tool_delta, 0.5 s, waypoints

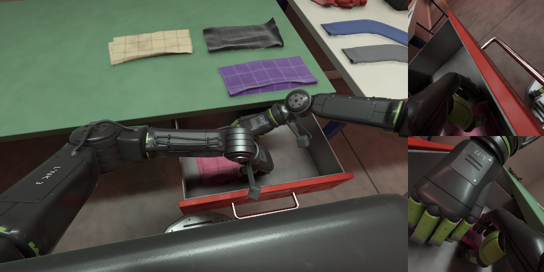R 125 591 306, -17 99 -1, -97 -17 -17, 42, tips 15 18 125, 21 75 125, 4 75 126, -12 75 121, -28 77 110. L 142 593 206, -19 98 2, -97 -18 -17, 43, tips 15 -18 124, 21 -76 125, 4 -75 126, -13 -75 122, -28 -76 109. Base. Head -10 60. Camera 1293, 0 87 50, 100 0 0

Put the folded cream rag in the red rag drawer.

R500473497523499500501t500500500i500500500m500501500r500501500l500501500 L500473498523500499499t500500500i500500500m500500500r500500500l500499500 B500500500
